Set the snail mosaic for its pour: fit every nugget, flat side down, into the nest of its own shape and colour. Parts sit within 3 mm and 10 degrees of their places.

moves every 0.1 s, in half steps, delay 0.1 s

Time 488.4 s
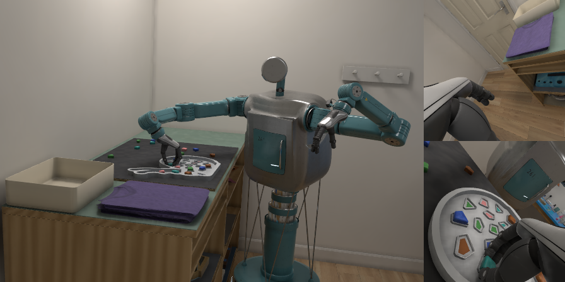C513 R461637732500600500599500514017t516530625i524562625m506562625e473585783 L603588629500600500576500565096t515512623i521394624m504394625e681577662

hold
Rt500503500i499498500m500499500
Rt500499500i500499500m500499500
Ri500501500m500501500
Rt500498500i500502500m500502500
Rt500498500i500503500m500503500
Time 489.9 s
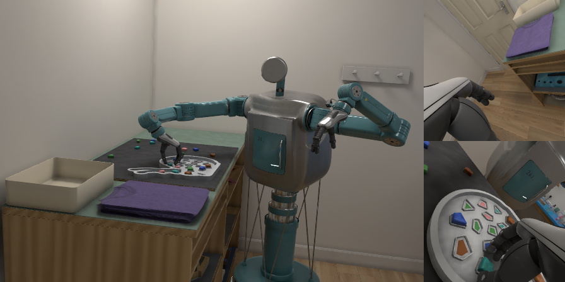C513 R461634732500600500599500514030t516524625i524570625m506568625e473584783 L603588629500600500576500565096t515512623i521394624m504394625e681577662

R490466559500520500500t499500499i500498500m500501500
R488470591500532500500e488486616
R487476615500538500500t499500500
R486484622500540500500
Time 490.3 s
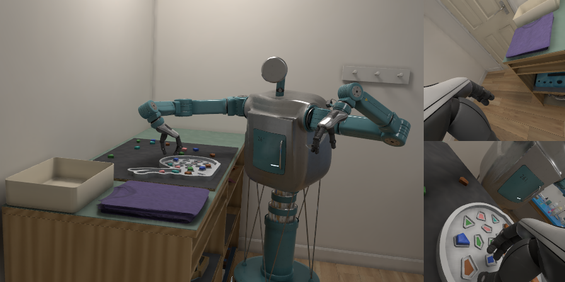C513 R459626744499600500600501499031t515524624i524570625m507570625e470581800 L603588628500600500576500565096t515512623i521394624m504394625e681577662

R484490623501542497500
R486494622501542497500
R486496622500540500500
R486498622500540500500
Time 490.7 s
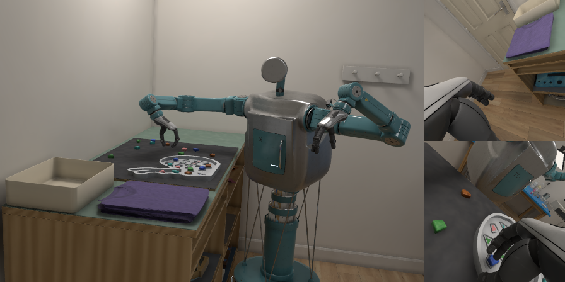C513 R455623770499600500595501469031t515524624i524570625m507570625e474580828 L603588629500600500576500565096t515512623i521394624m504394625e681577662

R483498621499540498500
R483500621501540497500
R485502620502542499500
R486504622500542500500
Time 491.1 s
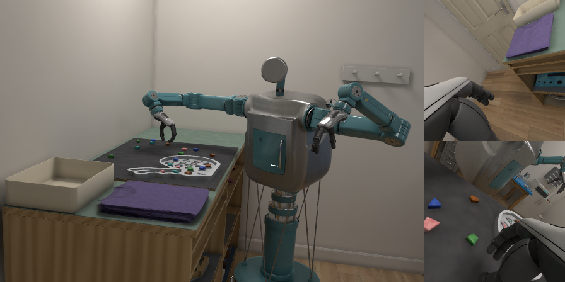C513 R451623797500600500581500441031t515524624i524570625m507570625e485578849 L603588629500600500576500565096t515512623i521394624m504394625e681577662

R486506622500540500500
R483508621502540499500
R485512620502540499500e540494534
R486512617501540502500e532500527
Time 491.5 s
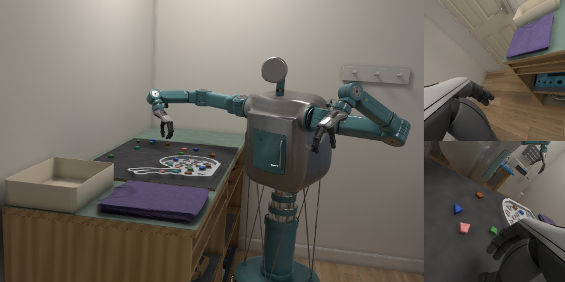C513 R447624823500600500559500419031t515524624i524570625m507570625e496575861 L603588629500600500576500565096t515512623i521394624m504394625e681577662

R488510599501534502500e522498516
R493508569502522499500
R495506539502512499500
hold
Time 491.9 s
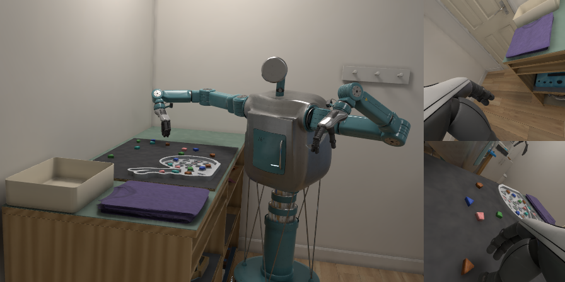C513 R445626844500600500538500407031t515524624i524570625m507570625e501574865 L603588629500600500576500565096t515512623i521394624m504394625e681577662

R499500503
hold
hold
R511520495500502500500
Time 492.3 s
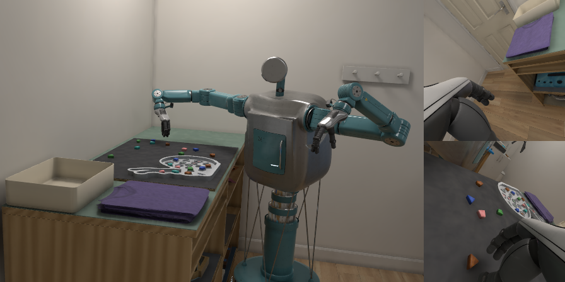C513 R444626846500600500536500407031t515524624i524570625m507570625e501574865 L603588629500600500576500565096t515512623i521394624m504394625e681577662

R520540492
R520548494500502500500
R513544498t500503500i500498500m500498500
R504532500t500505500i500496500m500496500
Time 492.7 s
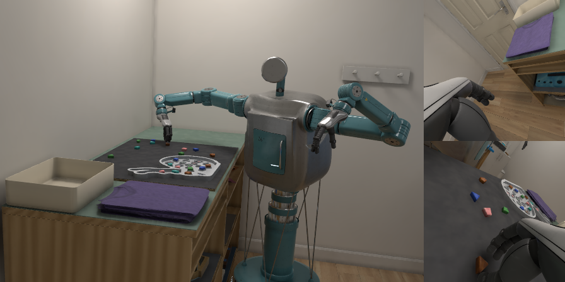C513 R448635845500600500534500406031t515524624i524570625m507570625e504574866 L603588629500600500576500565096t515512623i521394624m504394625e681577662

R500520500t500505500i500496500
Rt500505500i500496500m500496500
Rt500504500i500496500m500496500
Ri500496500m500496500
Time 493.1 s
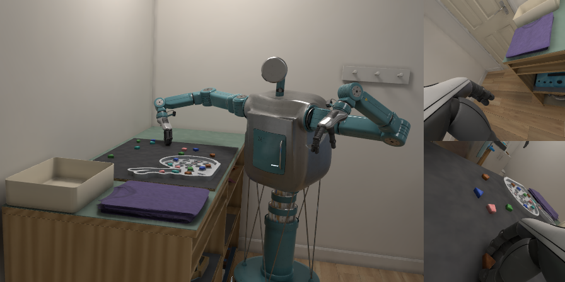C513 R448638845500600500534500406021t515529625i524565625m507565625e504574866 L603588629500600500576500565096t515512623i521394624m504394625e681577662

Rt500503499i499499500m500500499
R500498500t500504498m500500499
R500482500t500507498i499498499m500498499
R501466497i500496499
R505456479500494500500t501505499
